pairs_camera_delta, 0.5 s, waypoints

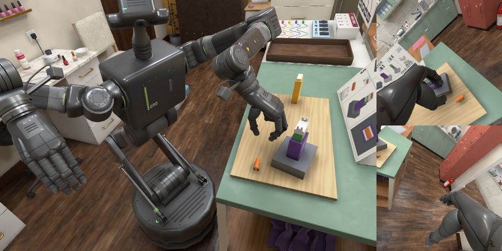R -267 93 523, 12 76 64, 70 39 -59, 96, tips 15 -12 123, 21 106 124, 4 106 125, -13 107 122, -28 104 102. L 215 22 664, 12 77 63, -89 -21 41, 27, tips 15 -26 124, 24 -68 125, 6 -68 125, -10 -40 66, -22 -39 59. Base. Camera 1466, -11 -76 -64

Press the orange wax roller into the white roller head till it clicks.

R: position x=+1 y=+0 z=+0 rotation rx=-0.1 ry=+0.0 rz=+0.1 | L: position x=-1 y=+66 z=+54 rotation rx=-0.4 ry=-4.1 rz=-3.4 grip=-17 thumb thumb_x=+1 thumb_y=-15 thumb_z=-3 index index_x=-1 index_y=+7 index_z=-1 middle middle_x=+0 middle_y=+8 middle_z=-1 ring ring_x=+0 ring_y=+0 ring_z=-2 little little_x=+0 little_y=+0 little_z=-2 | base forward=+0 left=+0 turn_left=+0.0
